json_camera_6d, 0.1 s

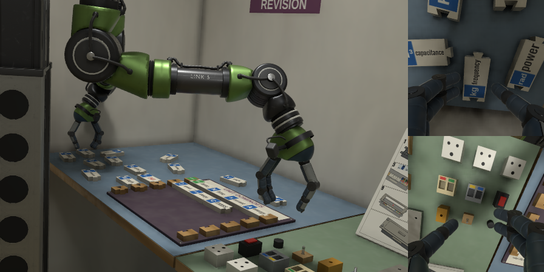R 165 130 1011, -8 98 20, -82 -18 54, 52, tips 0 -35 146, 12 34 147, -12 34 147. L -428 31 1793, -7 98 19, -80 6 -60, 45, tips 0 31 145, 12 -31 146, -12 -31 146. Base. Camera 449, 7 -98 -20
{"right": {"position": [0.165, 0.130, 1.011], "rotation": [-0.562, 0.121, -0.818, -0.823, -0.179, 0.539], "gripper": 0.052, "thumb": [0.000, -0.035, 0.146], "index": [0.012, 0.034, 0.147], "middle": [-0.012, 0.034, 0.147]}, "left": {"position": [-0.428, 0.031, 1.793], "rotation": [0.594, 0.199, -0.779, -0.801, 0.058, -0.596], "gripper": 0.045, "thumb": [0.000, 0.031, 0.145], "index": [0.012, -0.031, 0.146], "middle": [-0.012, -0.031, 0.146]}, "base": [0.000, 0.000, 0.000]}

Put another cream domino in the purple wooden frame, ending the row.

{"right": {"position": [0.165, 0.130, 1.011], "rotation": [-0.562, 0.121, -0.818, -0.823, -0.180, 0.539], "gripper": 0.052, "thumb": [0.000, -0.035, 0.146], "index": [0.012, 0.034, 0.147], "middle": [-0.012, 0.034, 0.147]}, "left": {"position": [-0.430, 0.050, 1.798], "rotation": [0.594, 0.201, -0.779, -0.801, 0.059, -0.596], "gripper": 0.034, "thumb": [0.000, 0.026, 0.144], "index": [0.012, -0.027, 0.146], "middle": [-0.012, -0.026, 0.146]}, "base": [0.000, 0.000, 0.000]}
